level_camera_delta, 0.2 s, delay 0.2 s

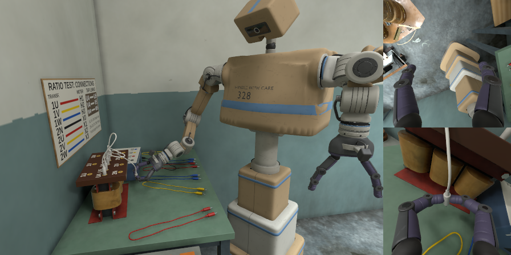R -280 449 903, -82 42 -39, -53 -30 79, 6, tips 0 -12 129, 0 10 129. L 392 295 497, 0 100 0, -96 0 28, 126, tips 0 75 146, 0 -74 147. Base. Camera 531, -1 23 97, 100 3 0

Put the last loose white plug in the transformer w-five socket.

R516421516486466516494t500515491i500478484 L500500500500500500500 B500500500
